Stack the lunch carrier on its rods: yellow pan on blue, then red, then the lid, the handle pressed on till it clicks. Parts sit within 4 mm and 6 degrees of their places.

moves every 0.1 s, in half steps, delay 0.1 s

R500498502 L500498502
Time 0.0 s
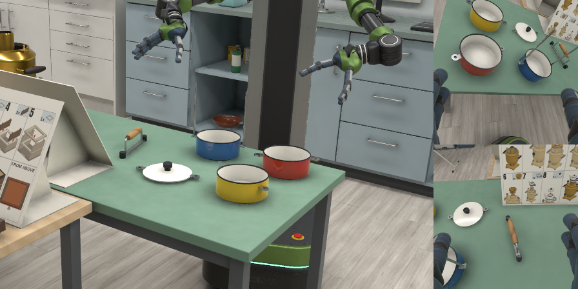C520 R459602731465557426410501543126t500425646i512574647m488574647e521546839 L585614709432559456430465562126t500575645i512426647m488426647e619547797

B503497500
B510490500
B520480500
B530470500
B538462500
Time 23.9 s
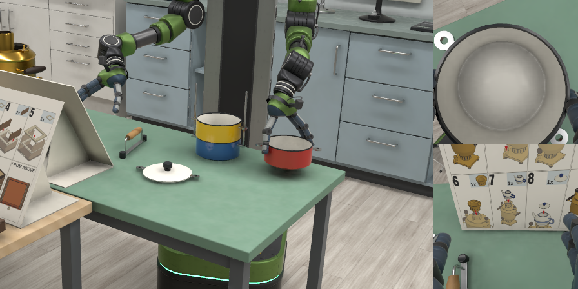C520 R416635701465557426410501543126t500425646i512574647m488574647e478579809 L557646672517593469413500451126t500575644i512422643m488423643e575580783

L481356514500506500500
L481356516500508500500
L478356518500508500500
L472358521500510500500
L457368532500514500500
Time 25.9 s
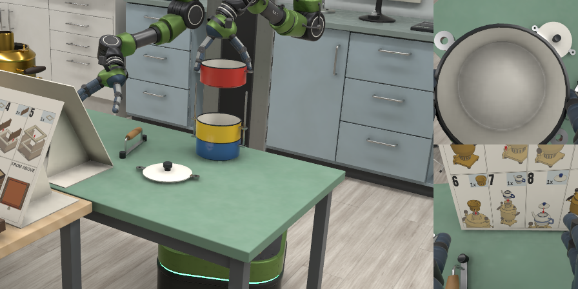C520 R416635701465558426410501543126t500425646i512574647m488574647e478579809 L508602703506593464402500482126t500575644i512422643m488423643e580580783

hold
hold
L500520502
L500540502500502502500
L500556504
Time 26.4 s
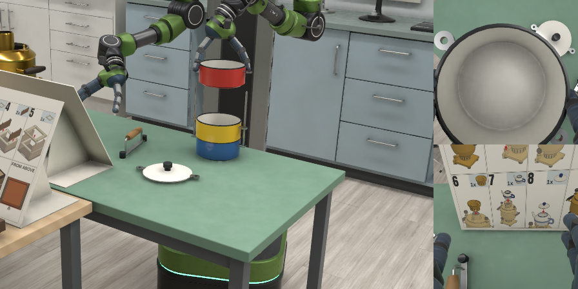C520 R416635701465558426410501543126t500425646i512574647m488574647e478579809 L508606703506593465401500483126t500575644i512422643m488423643e580580783

L500556504500502502500
L500550504
L500542504
L500534502
L500528502
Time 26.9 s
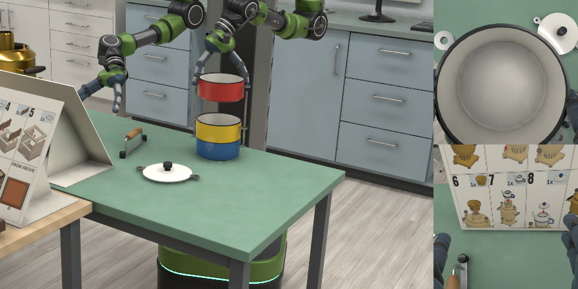C520 R416635701465558426410501543126t500425646i512574647m488574647e478579809 L508615703505593465401499484126t500575644i512422643m488423643e582580785

L500522502t500466507i500532508
L502524502
L502540502
L502556502
L500562502
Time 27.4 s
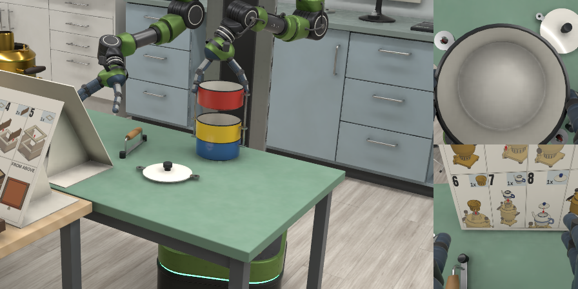C520 R416635701465558426410501543126t500425646i512574647m488574647e478579809 L508621703505593465401499484126t500575644i512422644m488423643e583580786

L500558502
L500546504
L502536504
L502522504
hold
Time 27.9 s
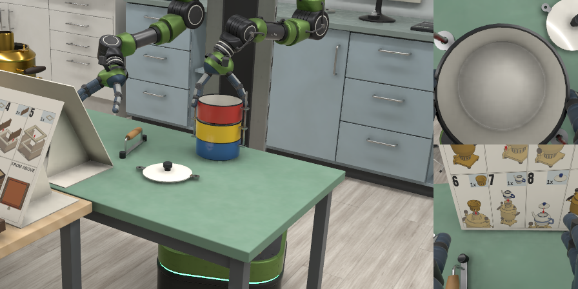C520 R416635701465558426410501543126t500425646i512574647m488574647e478579809 L508631703505593465401499484126t500575644i512422644m488423643e583580787

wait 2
Lt500475507i500524508m500517506
L500498502t500492503i500508503m500506502
L500494502t500501500i500499500m500499500
L500490502t500502500i500498499m500498500
L500480502t500502500i500497498m500497500
L500468502t500502499i500496497m500497499
L500444502t500511493i500487492m500490494
